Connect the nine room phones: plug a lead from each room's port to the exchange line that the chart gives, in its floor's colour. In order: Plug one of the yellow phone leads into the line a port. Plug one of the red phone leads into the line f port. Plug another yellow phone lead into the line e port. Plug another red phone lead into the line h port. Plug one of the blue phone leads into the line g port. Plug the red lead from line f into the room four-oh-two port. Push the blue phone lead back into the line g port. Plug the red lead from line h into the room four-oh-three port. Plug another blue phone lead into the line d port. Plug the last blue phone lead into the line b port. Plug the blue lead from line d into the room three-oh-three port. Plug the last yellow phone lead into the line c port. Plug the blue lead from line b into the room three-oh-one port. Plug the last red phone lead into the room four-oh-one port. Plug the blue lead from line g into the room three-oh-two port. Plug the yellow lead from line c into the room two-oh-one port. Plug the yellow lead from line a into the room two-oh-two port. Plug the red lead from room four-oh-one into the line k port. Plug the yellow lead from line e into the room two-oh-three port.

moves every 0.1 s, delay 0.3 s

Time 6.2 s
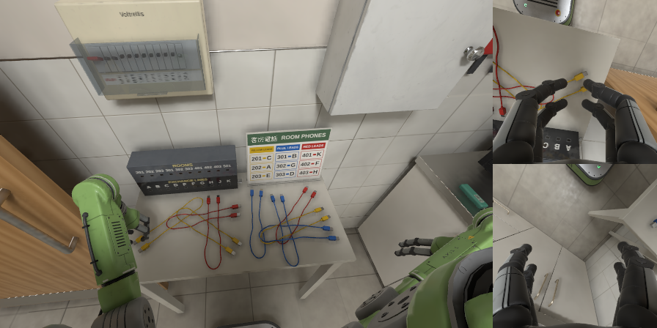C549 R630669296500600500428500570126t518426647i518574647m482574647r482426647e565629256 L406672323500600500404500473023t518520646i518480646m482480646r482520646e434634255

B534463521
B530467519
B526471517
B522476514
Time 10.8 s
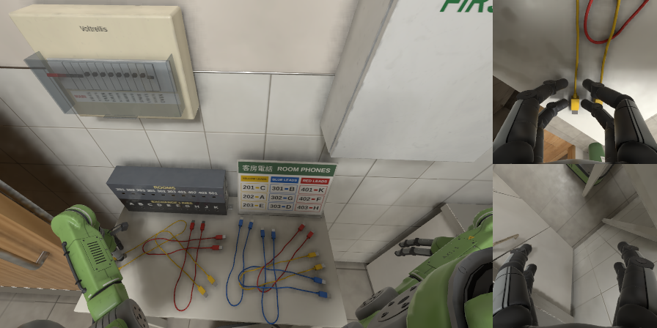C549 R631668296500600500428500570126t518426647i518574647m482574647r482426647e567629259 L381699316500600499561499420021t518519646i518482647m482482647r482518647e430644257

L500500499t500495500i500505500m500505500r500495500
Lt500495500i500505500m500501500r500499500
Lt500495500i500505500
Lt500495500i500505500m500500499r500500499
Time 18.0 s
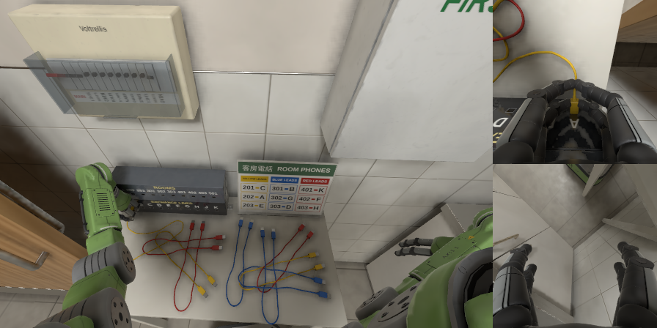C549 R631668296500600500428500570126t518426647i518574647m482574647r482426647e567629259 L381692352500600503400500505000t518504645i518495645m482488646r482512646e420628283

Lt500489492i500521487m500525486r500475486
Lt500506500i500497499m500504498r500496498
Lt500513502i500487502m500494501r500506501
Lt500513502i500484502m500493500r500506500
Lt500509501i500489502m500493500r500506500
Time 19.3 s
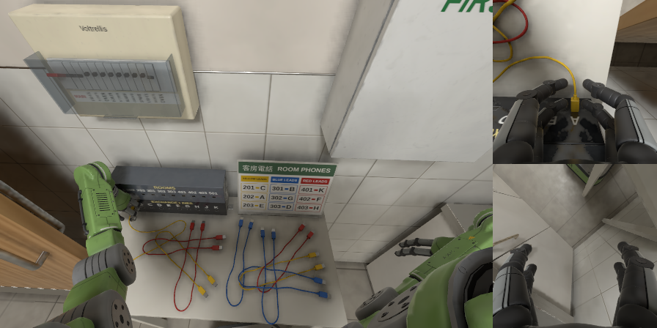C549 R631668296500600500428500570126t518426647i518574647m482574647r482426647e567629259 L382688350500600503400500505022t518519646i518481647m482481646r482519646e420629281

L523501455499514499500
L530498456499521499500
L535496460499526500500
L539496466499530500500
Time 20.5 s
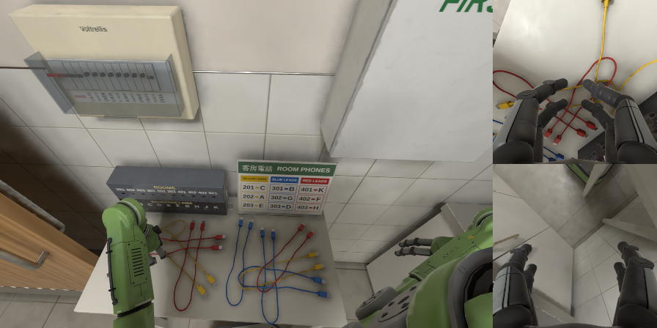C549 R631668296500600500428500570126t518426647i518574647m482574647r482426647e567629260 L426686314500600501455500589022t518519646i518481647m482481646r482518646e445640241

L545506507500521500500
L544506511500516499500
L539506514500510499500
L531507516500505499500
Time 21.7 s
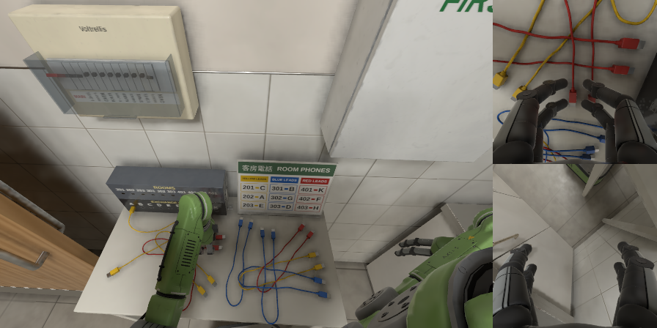C549 R631668296500600500428500570126t518426647i518574647m482574647r482426647e567629259 L462692324500600500499500600022t518519646i518481647m482481646r482518646e448641249

hold
hold
hold
L500506499
L500512500
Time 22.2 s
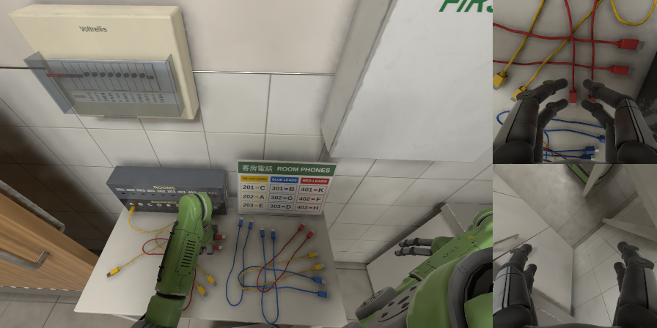C549 R631668296500600500428500570126t518426647i518574647m482574647r482426647e567629259 L462693324500600500499500600022t518519646i518481647m482481646r482518646e448641249

L500513500
L500511500
L500509499
L499506498t500498500i500503500m500502500r500498500
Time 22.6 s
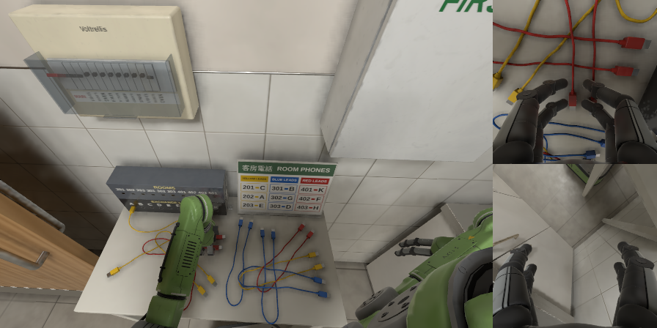C549 R631668296500600500428500570126t518426647i518574647m482574647r482426647e567629259 L462697324500600500499500600022t518519646i518481647m482481646r482518646e448642249

Lt500496500i500505500m500504500r500496500
L499501499i500505500m500504500r500496500
Lt500496500i500505500m500504500r500496500
Lt500496500i500505500m500504500r500496500
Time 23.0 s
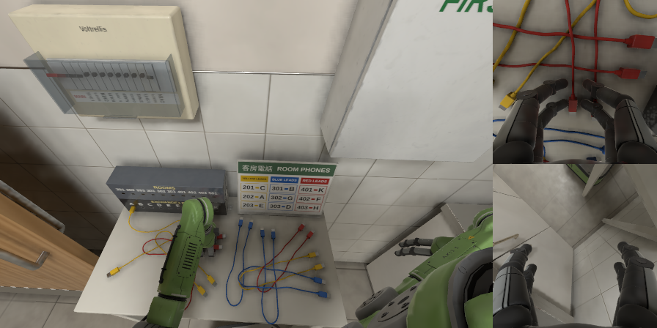C549 R631668296500600500428500570126t518426647i518574647m482574647r482426647e567629259 L462699324500600500499500600018t518517646i518483647m482483646r482516646e448643248

Lt500496500i500505500m500499500r500501500
Lt500496500i500505500m500499500r500501500
Lt500496501i500505500
Lt500496501i500505500
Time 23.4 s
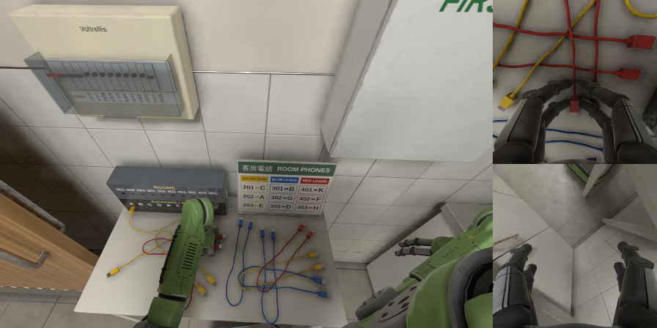C549 R631668296500600500428500570126t518426647i518574647m482574647r482426647e567629259 L462700324500600500499500600005t518511646i518490647m482484647r482514647e448643248

Lt500495500i500506500
Lt500494500i500506500
Lt500493499i500507499
Lt500494499i500505498m500501500r500499500
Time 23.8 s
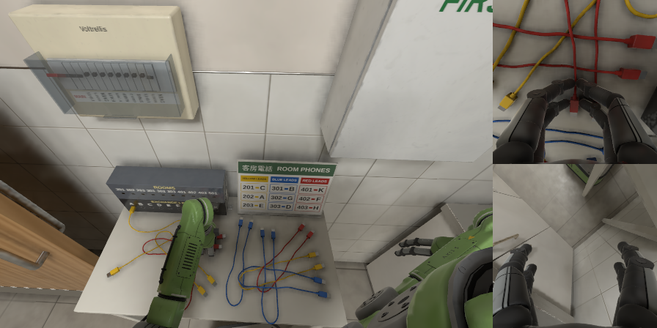C549 R631668296500600500428500570126t518426647i518574647m482574647r482426647e567629259 L462700324500600500499500600000t518508647i518493648m482484647r482515647e448643248

Lt500485492i500522488m500519492r500481492
Lt500473483i500537474m500535481r500466481
Lt500466476i500547462m500543471r500457471
Lt500468477
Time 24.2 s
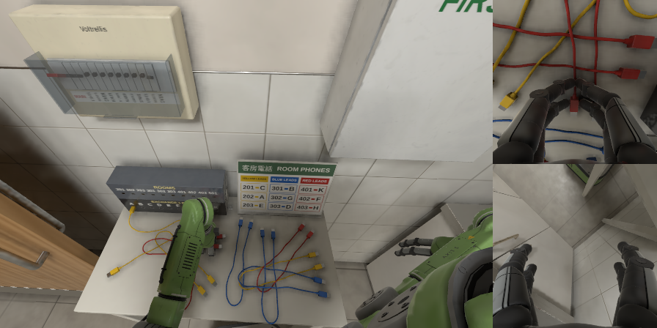C549 R631668296500600500428500570126t518426647i518574647m482574647r482426647e567629259 L462699324500600500499500600000t518506648i518494648m482486646r482513646e448643248

Lt500469478i500544464r500459471
hold
hold
hold
hold
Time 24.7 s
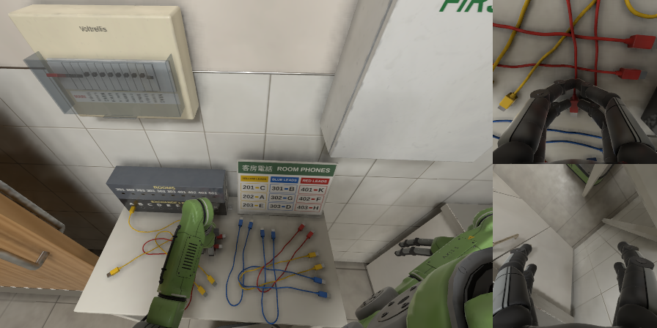C549 R631668296500600500428500570126t518426647i518574647m482574647r482426647e567629259 L462700324500600500499500600000t518504647i518495647m482487646r482512646e448643248

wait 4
L499492499
L498485499
L491479500500499500500
L484477500500497500500
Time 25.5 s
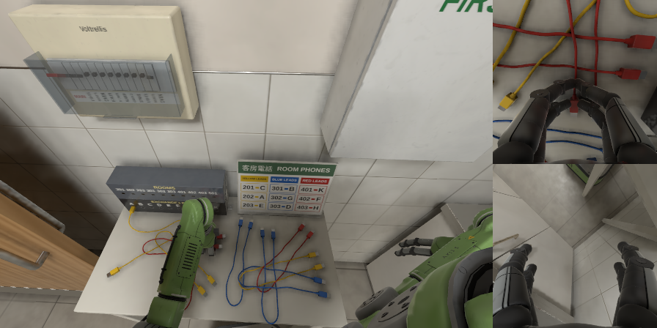C549 R631668296500600500428500570126t518426647i518574647m482574647r482426647e567629259 L462699324500600500499500600000t518504647i518495648m482487646r482512646e448642248

L476482501500491500500
L470491502499483500500
L469495503500475500500
L472496502500470500500
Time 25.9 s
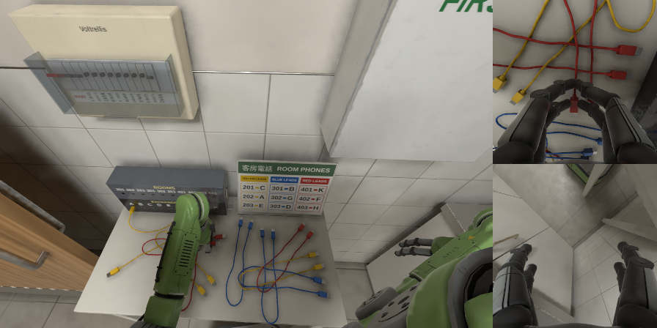C549 R631668296500600500428500570126t518426647i518574647m482574647r482426647e567629259 L458690324500600501496500600000t518504647i518495648m482487646r482512646e447641249

L474497502500466500500
L476497504500465501500
L478499506500464501500
L480500508500464500500
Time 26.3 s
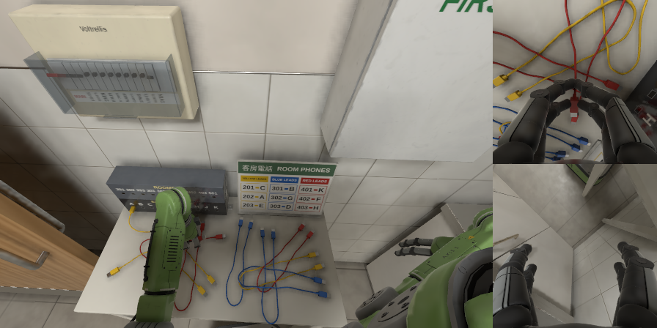C549 R631668296500600500428500570126t518426647i518574647m482574647r482426647e567629259 L446688326501600500458500591000t518504647i518495648m482487646r482512646e446641250

L481501511500464500500
L482501514500465500500
L484502517500468500500
L486504520500472501500
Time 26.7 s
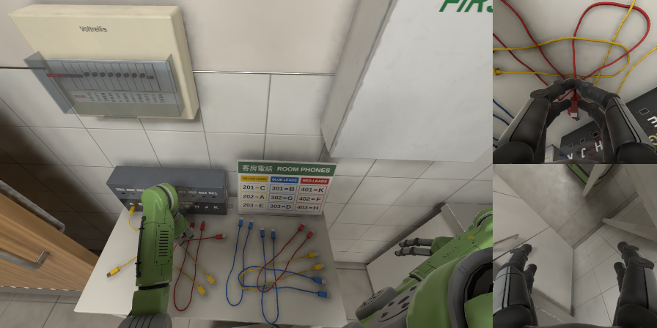C549 R631668296500600500428500570126t518426647i518574647m482574647r482426647e567629259 L436688329501600500417500556000t518504647i518495648m482487646r482512646e444641255

L489504523500479501500
L491504523501487500500
L494504518501493500500
L498503511
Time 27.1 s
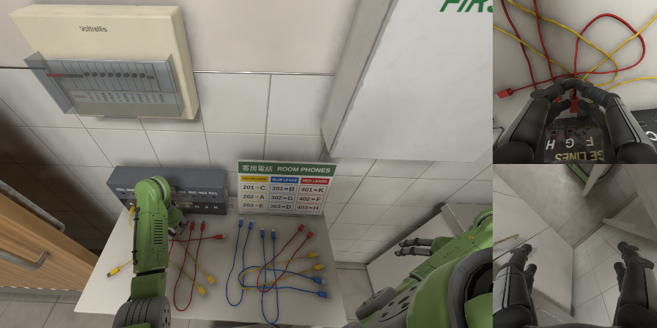C549 R631668296500600500428500570126t518426647i518574647m482574647r482426647e567629259 L430690337500600499401500513000t518504647i518495648m482487646r482512646e442640264

L499501504
hold
hold
L500499499
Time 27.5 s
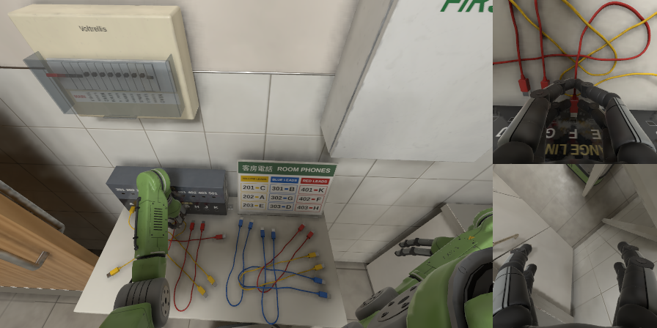C549 R631668296500600500428500570126t518426647i518574647m482574647r482426647e567629259 L428692344500600500400500504000t518504647i518495648m482487646r482512646e441639269

hold
hold
hold
hold
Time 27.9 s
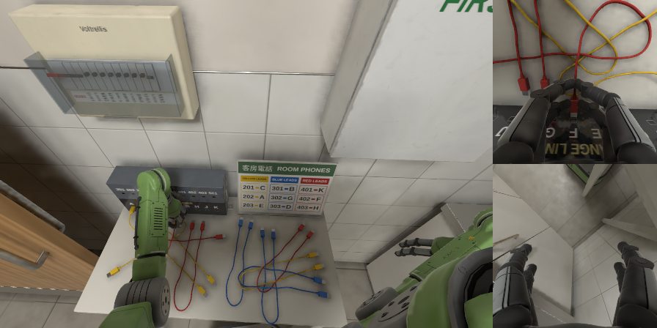C549 R631668296500600500428500570126t518426647i518574647m482574647r482426647e567629259 L428692345500600500400500504000t518504647i518495648m482487646r482512646e441639269

hold
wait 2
L500500500
L500499503
L500499505
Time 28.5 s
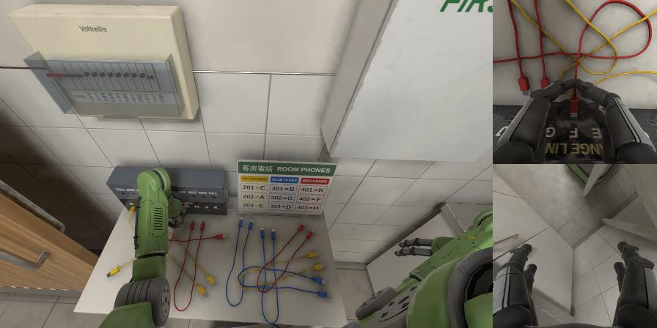C549 R631668296500600500428500570126t518426647i518574647m482574647r482426647e567629259 L428692345500600500400500504000t518504647i518495648m482487646r482512646e441639269

L500500505
L500500504
L499499504
L499499504
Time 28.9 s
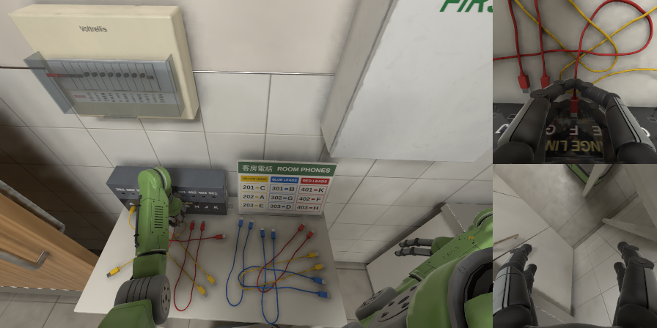C549 R631668296500600500428500570126t518426647i518574647m482574647r482426647e567629259 L429692346500600500400500504000t518504647i518495648m482487646r482512646e441638271

L499498505
L500498507
L500498508
L500499507
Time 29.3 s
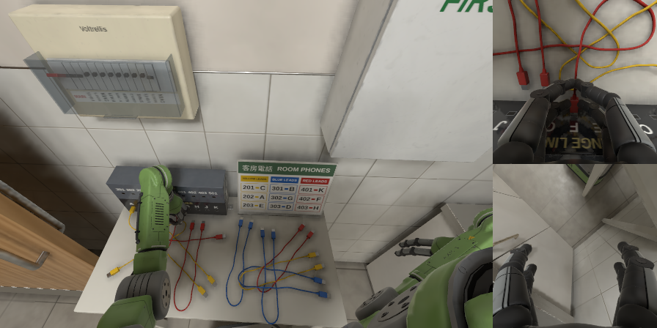C549 R631668296500600500428500570126t518426647i518574647m482574647r482426647e567629259 L429692348500600500400500504000t518504647i518495648m482487646r482512646e440638273

L500498509
L500498510
L500499509
L499499506501500500500
